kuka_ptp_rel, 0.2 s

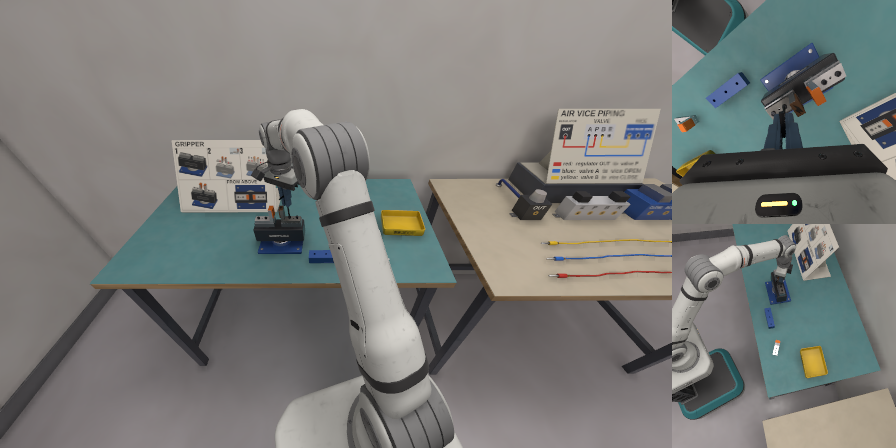R joints -9 36 74 0 70 54, 677 96 190, 0 -1 -100, 70 71 0, 4. Torso joints 490. Base. Head -17 41. Camera 4 126 669, 72 -21 -66, -29 -96 0

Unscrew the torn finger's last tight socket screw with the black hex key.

PTP_REL {A1 -0.15, A2 0.10, A3 -0.14, A4 -0.30, A5 -0.14, A6 22.97}
GRIP(0.3)
